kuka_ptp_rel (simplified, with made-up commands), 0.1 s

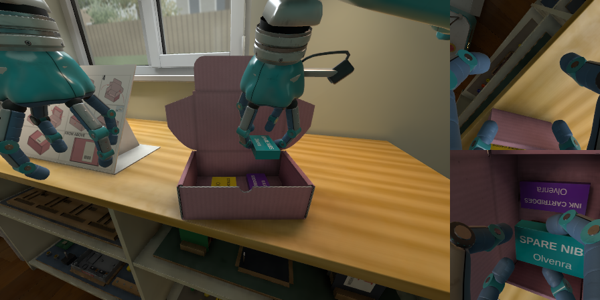R joints 79 33 -64 114 59 -100 -45, 454 -64 144, 41 -1 -91, -64 71 -29, 42, tips 0 -23 122, 33 0 123, 0 32 123, -23 0 121. L joints 74 61 -62 127 84 -93 -30, 390 209 137, 11 2 -99, 35 93 6, 80, tips 0 47 123, 47 0 123, 0 -47 123, -46 0 123. Torso joints 353. Base. Head 0 24. Camera 171 1 237, 91 0 -41, 0 -100 0

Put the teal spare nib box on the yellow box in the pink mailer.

R: PTP_REL {A1 1.03, A2 -3.41, A3 -0.78, A4 -4.09, A5 -0.69, A6 0.65, A7 -0.26}
R: GRIP(27.5)
L: PTP_REL {A1 -0.03, A2 0.03, A3 0.00, A4 -0.03, A5 -0.01, A6 0.03, A7 -0.06}
